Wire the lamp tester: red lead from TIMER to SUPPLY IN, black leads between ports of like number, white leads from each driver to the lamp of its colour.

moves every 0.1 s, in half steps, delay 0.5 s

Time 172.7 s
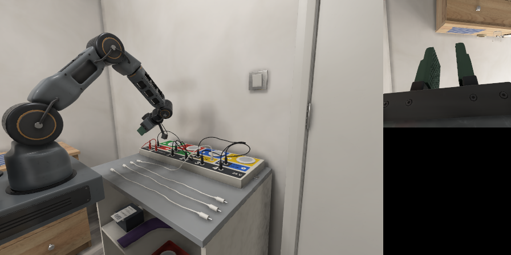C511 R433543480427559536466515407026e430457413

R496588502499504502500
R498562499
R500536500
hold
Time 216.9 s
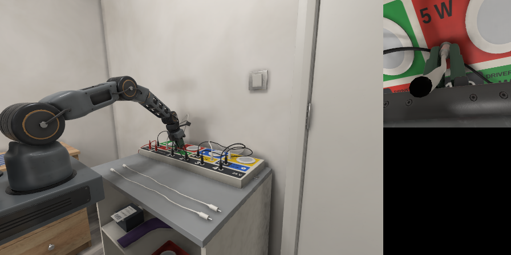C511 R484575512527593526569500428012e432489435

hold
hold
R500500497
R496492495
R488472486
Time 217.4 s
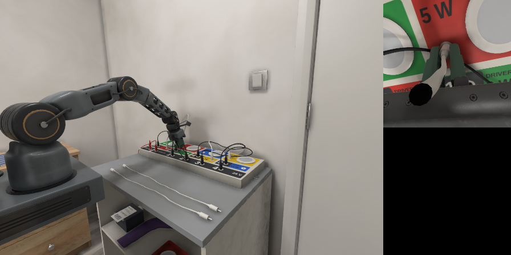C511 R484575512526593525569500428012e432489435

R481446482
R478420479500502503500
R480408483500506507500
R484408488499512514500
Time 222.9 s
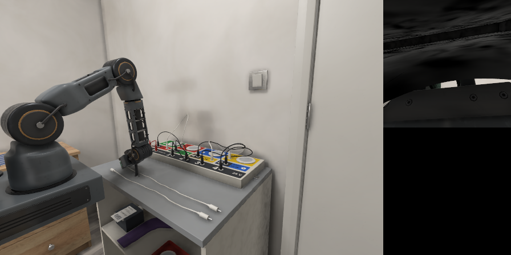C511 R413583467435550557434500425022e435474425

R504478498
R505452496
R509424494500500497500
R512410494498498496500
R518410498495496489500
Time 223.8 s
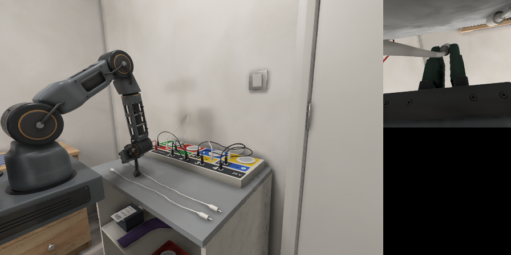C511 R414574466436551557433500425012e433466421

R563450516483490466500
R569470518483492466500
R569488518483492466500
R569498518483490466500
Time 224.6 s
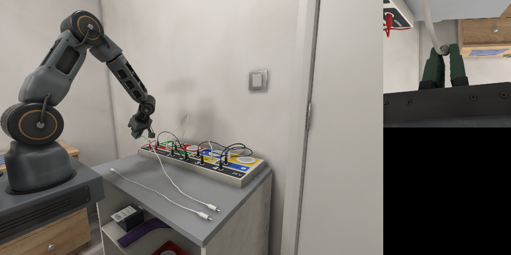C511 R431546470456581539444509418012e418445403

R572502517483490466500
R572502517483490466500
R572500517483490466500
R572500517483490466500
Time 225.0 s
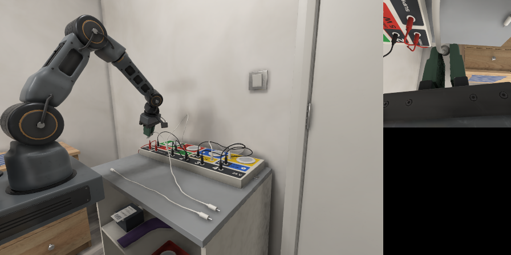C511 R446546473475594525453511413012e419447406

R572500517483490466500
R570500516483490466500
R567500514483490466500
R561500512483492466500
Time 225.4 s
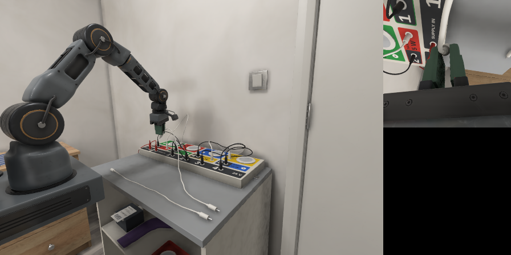C511 R462546477498599512461511408012e422452411

R552502510483492466500
R540522509485490469500
R530546507487492473500
R520576502491496481500
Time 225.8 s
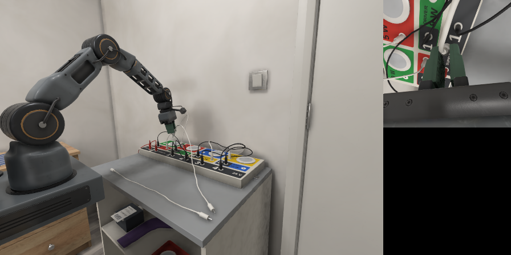C511 R477546481522597501470508405012e424457417

R512592501494496491500
R504582501498498496500
R500558500
R498528499
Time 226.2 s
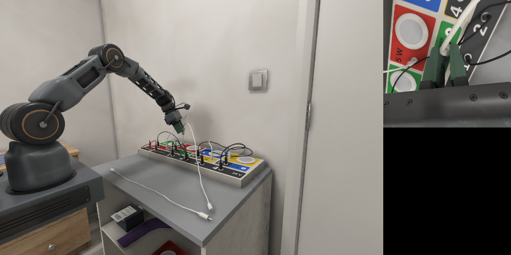C511 R488547483545589493478503402012e426464423

R498510499
hold
hold
hold
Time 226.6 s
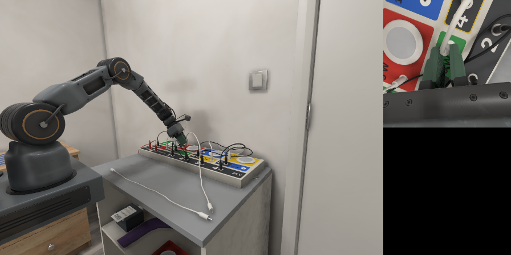C511 R491564484553584490481500402012e429474429

R500502500
R500506500
R500510500
R500510500
R500512500
R500514500
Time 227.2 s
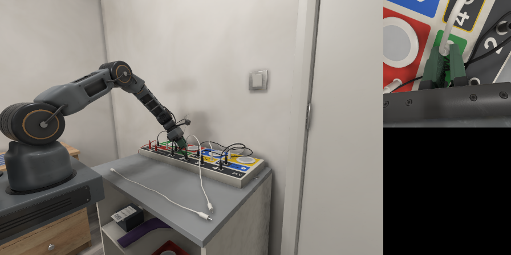C511 R491568484553584490481501402012e429476430

R500518500
R500522500
R500528500
R500532500
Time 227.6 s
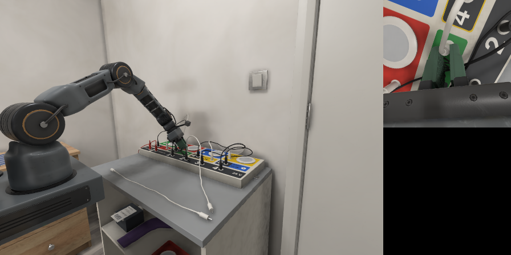C511 R491569484553584490481501402012e429477430

R499534502500500503500
R499538502
hold
hold
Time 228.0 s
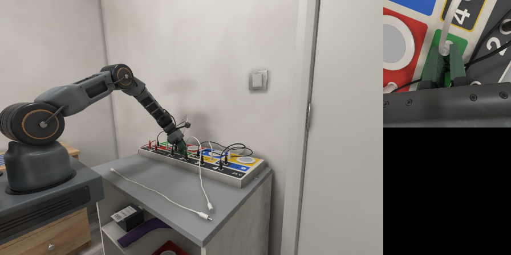C511 R491572484554584490480501402012e430478431

hold
hold
R498512499
R498500499
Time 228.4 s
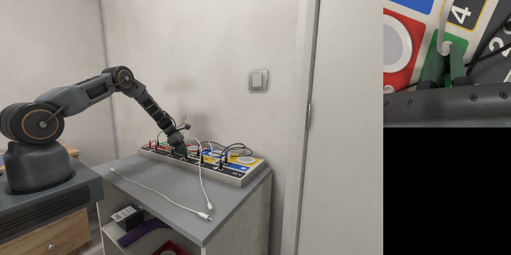C511 R491574484554583489480501402012e430480432

R498496499
hold
hold
hold
R500496500500500500510
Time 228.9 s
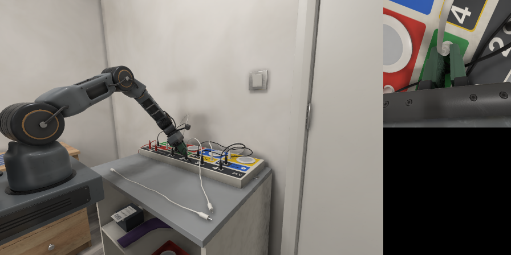C511 R491574484554584489480500402012e430480432

hold
hold
hold
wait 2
R494494501
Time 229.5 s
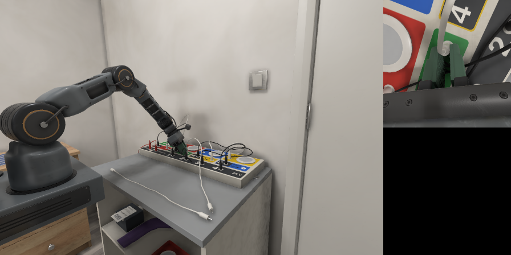C511 R491574484553584490480500402012e430479432

R484474501
R475448504500498500500
R471422506499498502500
R476410502496496505500
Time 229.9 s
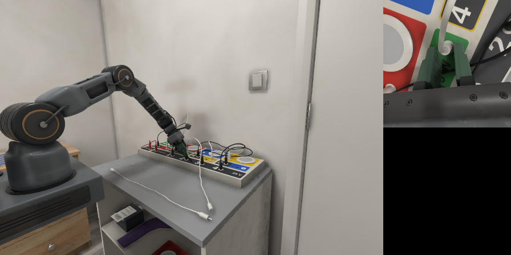C511 R491573484553584490480501402022e430479431

R488408496491492509500
R499422487488486513500
R505440479485482517500
R507460470482478519500
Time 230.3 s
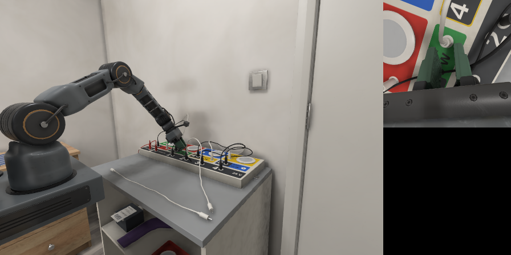C511 R488568484553584490481501402022e428475430

R508482461478476521500
R510498453478476521500
R513502445479478522500
R516500437478476524504
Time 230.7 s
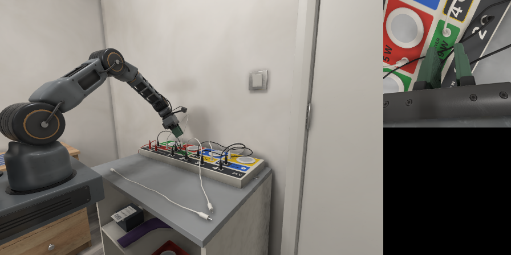C511 R485550483548587489487494401022e424465425

R518500431478476524500
R519500425478476521500
R519500422478476521500
R519500422479476522500
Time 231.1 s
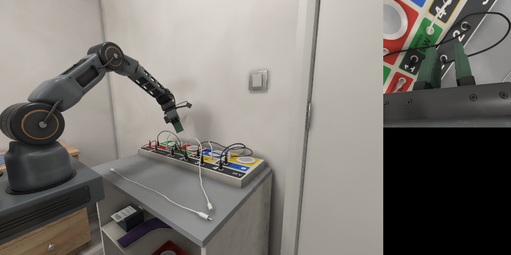C511 R487545476538591483505479402022e426461421

R518502424478476524500
R518500424476476522500
R519498422478476521500
R519498422479476522500
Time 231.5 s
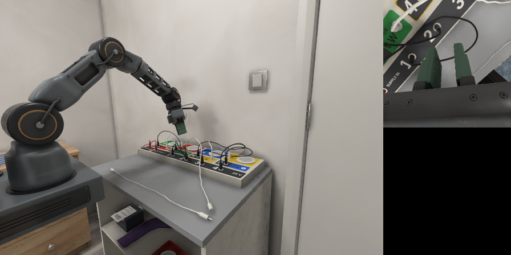C511 R490545461526593474526467409022e430459416

R519498422479476522500
R521500424476476522500
R521498424476476522500
R521498424478478521500
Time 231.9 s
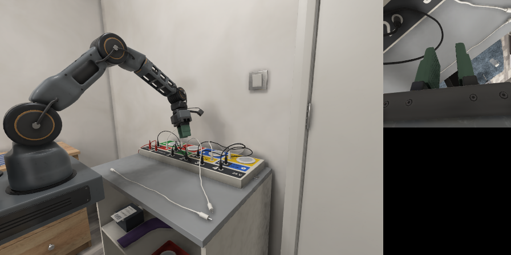C511 R494545445516592463547460422026e434458411

R521498424479476522500
R521498424479476522500
R521498424478476521500
R521498424478476521500
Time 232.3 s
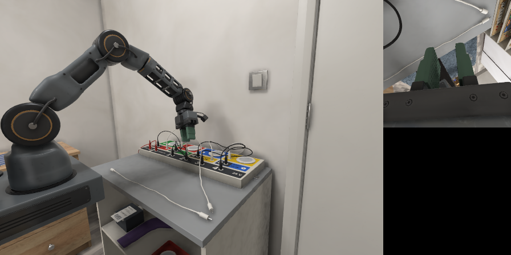C511 R498544429509587452567459438026e437458407

R521498424476476522500
R521496424478476524500
R521498426479476522500
R520498431478476521500
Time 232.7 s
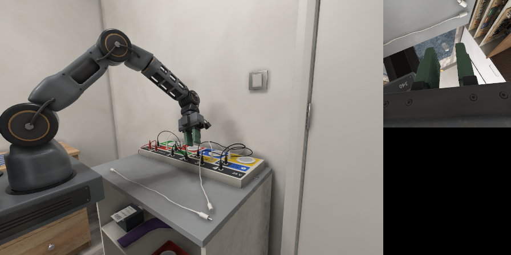C511 R502544413505580440582463457026e441458403

R517498438478476521500
R516508447478476521500
R513532455480478520500
R511562464482480519500
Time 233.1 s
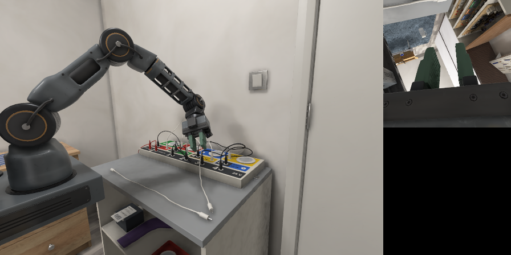C511 R507543397504570429594473478026e444459399

R510588473484484515500
R507604480489488512500
R504606488494492505500
R502592494
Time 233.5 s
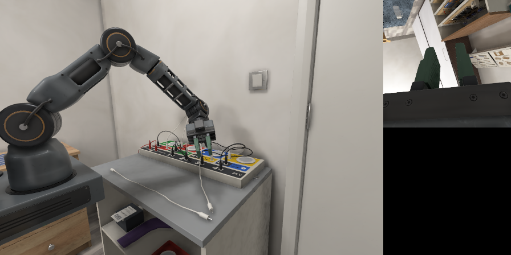C511 R511544383507559419599486499026e447461396

R501566498500498500500
R500538500
R499516502
hold
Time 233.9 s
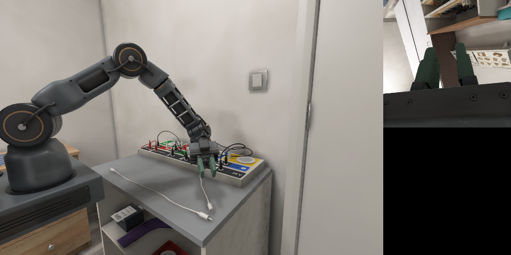C511 R513561377510550414599499511026e456472397

R500498500
hold
R501502498500500500496
R504510501
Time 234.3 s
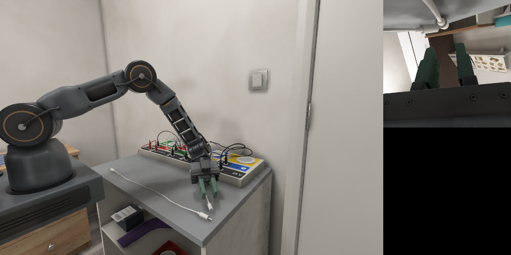C511 R513575376512549414599500513026e460483399

R504518501
R503524500502502501500
R500528500
R502524501500500500500
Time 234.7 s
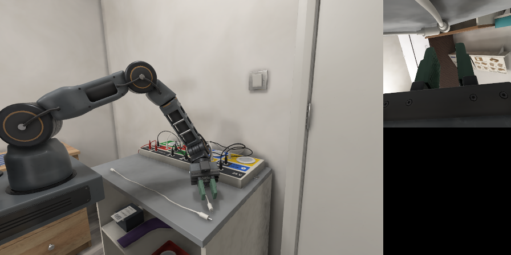C511 R513576376512550414599500513026e460483399

R500516500
hold
hold
R500500500500500500478
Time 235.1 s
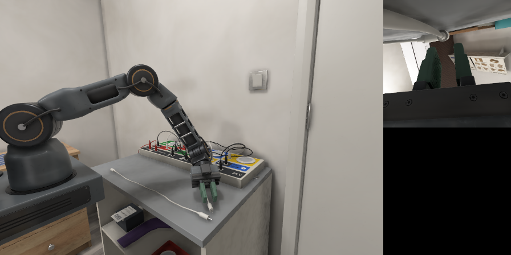C511 R513579376511550414599500513022e462486399

hold
hold
hold
hold
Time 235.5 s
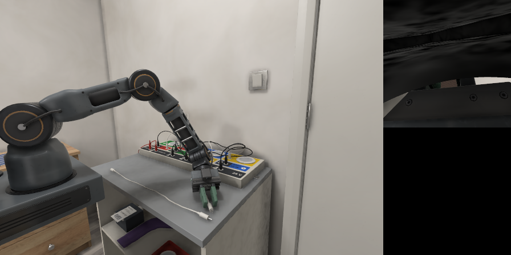C511 R514583376511550414599500513022e463489400

hold
hold
hold
R500482500
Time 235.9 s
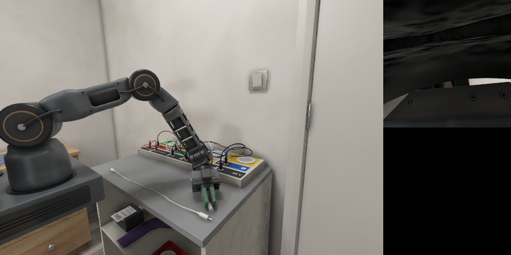C511 R514583376511550414599500513012e463489400

R500462500
R499440502
R498430503502500501500
R496442509506502499500
R493462517507504497500
R490476527511506495500
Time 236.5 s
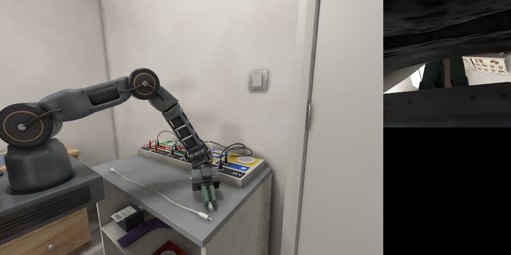C511 R514580376511550414599500513012e462488400

R487478535515506496500
R483476544521508495500
R480472555522510494500
R476468564525510493500
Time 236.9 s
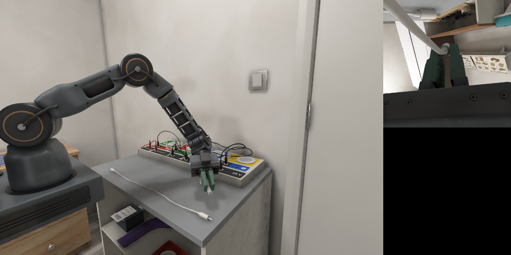C511 R513568377511552415599499512012e458477398

R471462571525510493500
R467458580525510493500
R466454589525510493500
R464450595524510495500
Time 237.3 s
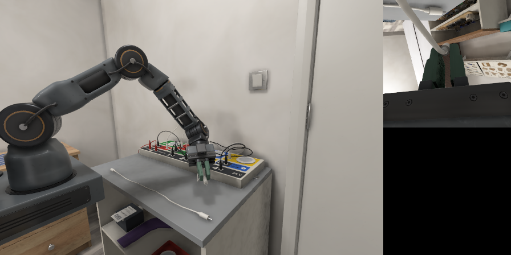C511 R510563385509562422600494507012e454471399

R463446596524510495500
R464444597525510493500
R464444597525510493500
R463444596524510495500
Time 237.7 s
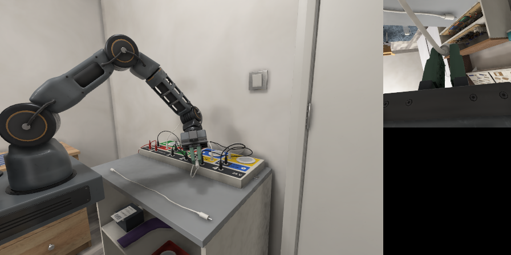C511 R504555401507574433599488498012e446463401

R461444598524510495500
R463444599525510493500
R464444597523510492500
R464442597525510493500
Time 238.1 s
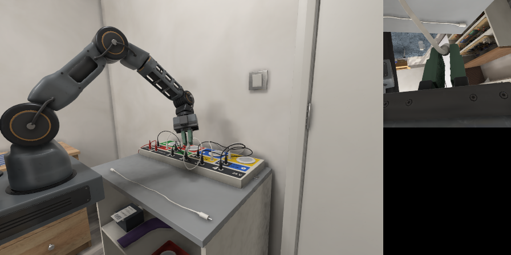C511 R496544421507584446598485489012e437456404

R463442596525510493500
R464442597525510493500
R464444597524510495500
R464448597524510495500
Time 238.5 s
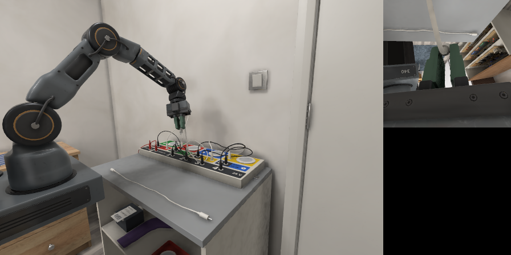C511 R488532442508592461596483479012e430452406

R464452597525510493500
R464456597525510493500
R463460596525510493500
R464464597525510493500
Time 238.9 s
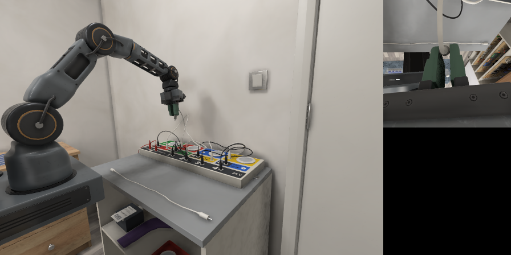C511 R480520463511597477593482469012e424451409

R464468597525510493500
R464472597525508493500
R465476596523508492500
R466482594523510492500
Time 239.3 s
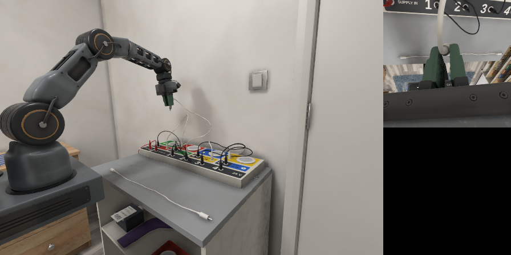C511 R472510483514599492590484459012e421453414

R468488593525510493500
R468496585525510493500
R472506576525508493500
R478522568525508493500
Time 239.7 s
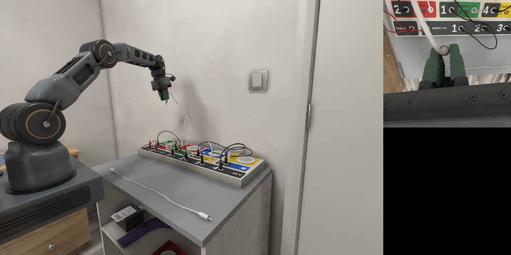C511 R465503504519598508586487451012e419459422

R481536560525510493500
R484554550522508494500
R486566539519506494500
R492580529515506496500
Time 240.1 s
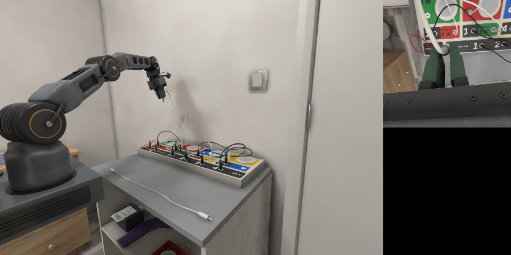C511 R458501522526594523581492442012e417470432

R495590521510504497500
R496598512506502499500
R499600504
R500600500
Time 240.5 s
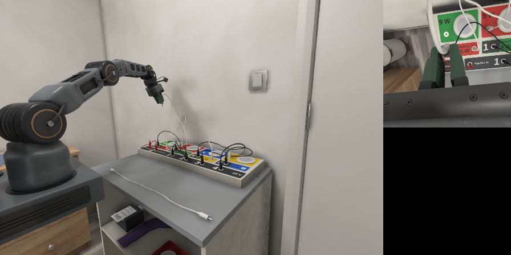C511 R454510535532588536577498437012e414474436

R500598500
R500598500
R501596498
R501584498
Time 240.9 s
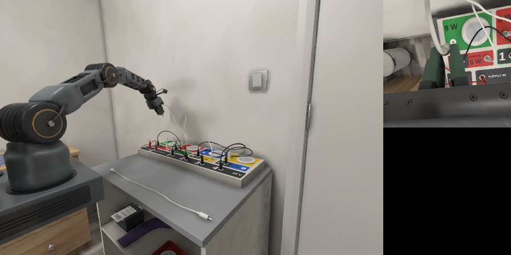C511 R452529539534585541576501435012e412475437

R501572498
R500558500
R500546500
R500530500
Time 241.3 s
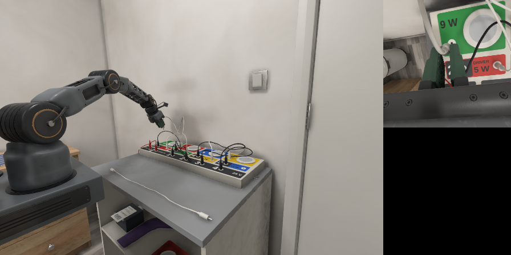C511 R452550539534585541576501435012e413481440

R500518500
hold
R500502500
hold
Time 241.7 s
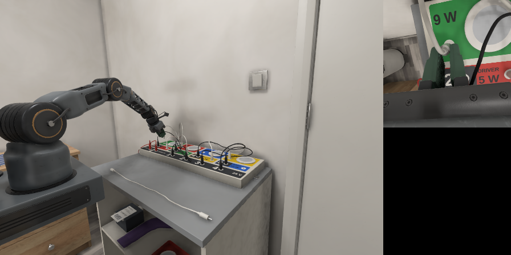C511 R453565538534585541576501435012e414489443

hold
hold
R500504500500500497500
R502508501
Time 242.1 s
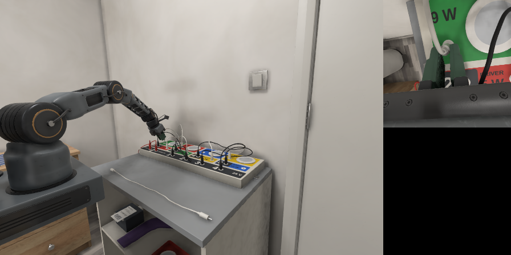C511 R453568538534585541576501435012e414492443

R502510501
R500510500
R500514500
R500516500
R500520500
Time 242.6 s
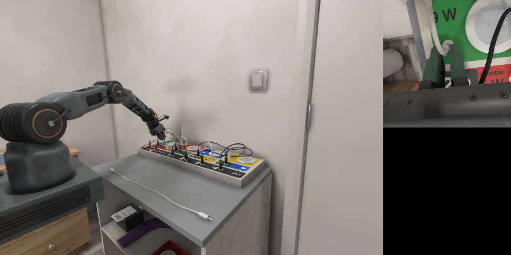C511 R453568538535585541576500435012e414492443

R500522500
R500530500
R500534500
R500536500
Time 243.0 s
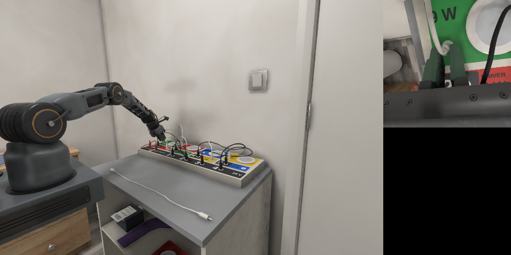C511 R453571539535584540576500435012e414494444

R500540500
R500540497
R498538496
hold
